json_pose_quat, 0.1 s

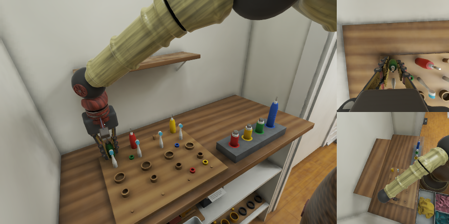R 729 397 42, 20 -4 -98, -19 -98 0, 24. Base. Camera 220 510 432, 70 -54 -47, -64 -76 -7
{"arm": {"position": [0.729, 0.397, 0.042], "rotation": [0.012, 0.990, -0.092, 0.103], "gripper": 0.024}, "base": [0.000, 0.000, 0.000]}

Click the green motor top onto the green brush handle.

{"arm": {"position": [0.730, 0.397, 0.051], "gripper": 0.000}}
